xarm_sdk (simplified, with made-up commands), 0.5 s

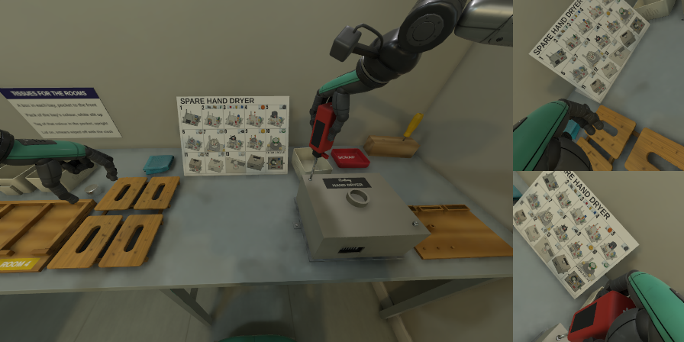R 503 -172 287, -2 1 -100, 95 30 -2, 36, tips 13 21 124, 21 71 125, 3 74 125, -13 61 120, -27 67 109. L 426 358 197, 0 0 -100, -87 49 0, 64, tips 15 -8 125, 23 -86 126, 6 -87 126, -10 -41 66, -21 -39 60. Base. Camera 147 -2 480, 75 -3 -66, -3 -100 0
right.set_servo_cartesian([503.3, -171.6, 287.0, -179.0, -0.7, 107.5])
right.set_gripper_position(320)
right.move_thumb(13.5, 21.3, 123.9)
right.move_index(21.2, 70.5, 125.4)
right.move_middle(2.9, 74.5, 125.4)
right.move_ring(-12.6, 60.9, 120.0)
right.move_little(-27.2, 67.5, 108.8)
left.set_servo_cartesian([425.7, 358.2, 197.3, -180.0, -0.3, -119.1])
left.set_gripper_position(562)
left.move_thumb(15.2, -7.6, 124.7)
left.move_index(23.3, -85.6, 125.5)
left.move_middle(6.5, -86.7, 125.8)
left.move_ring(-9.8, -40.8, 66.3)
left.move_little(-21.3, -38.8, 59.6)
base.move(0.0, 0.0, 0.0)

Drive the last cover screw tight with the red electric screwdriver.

right.set_servo_cartesian([504.0, -172.8, 309.8, -179.6, -0.6, 106.4])
right.set_gripper_position(181)
right.move_thumb(21.5, 74.4, 95.9)
right.move_index(19.7, 40.5, 113.4)
right.move_middle(4.1, 54.5, 119.3)
right.move_ring(-12.6, 63.9, 121.0)
right.move_little(-27.1, 67.5, 108.9)
left.set_servo_cartesian([424.2, 357.8, 198.1, -179.9, -0.2, -119.1])
left.set_gripper_position(564)
left.move_thumb(15.3, -6.9, 124.7)
left.move_index(23.3, -85.4, 125.5)
left.move_middle(6.5, -86.5, 125.8)
left.move_little(-20.5, -38.9, 59.5)
base.move(-0.1, -0.2, -0.1)
